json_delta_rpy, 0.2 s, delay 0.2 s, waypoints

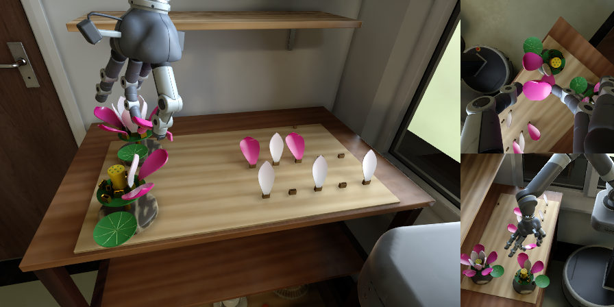R 426 447 273, -11 17 -98, 77 64 2, 55, tips 0 -40 176, 30 118 162, 0 38 179, -30 120 161. Camera -1 347 488, 81 -10 -57, -11 -99 2

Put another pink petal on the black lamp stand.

{"arm": {"position": {"x": -39.5, "y": 95.1, "z": 0.0}, "rotation": {"roll": 0.6, "pitch": 0.2, "yaw": 16.9}, "grip": 0.34, "thumb": {"thumb_x": 0.0, "thumb_y": 1.4, "thumb_z": -0.2}, "index": {"index_x": 0.0, "index_y": 2.3, "index_z": -2.3}, "middle": {"middle_x": 0.0, "middle_y": -1.4, "middle_z": -0.2}, "ring": {"ring_x": 0.0, "ring_y": 1.0, "ring_z": -1.0}}}
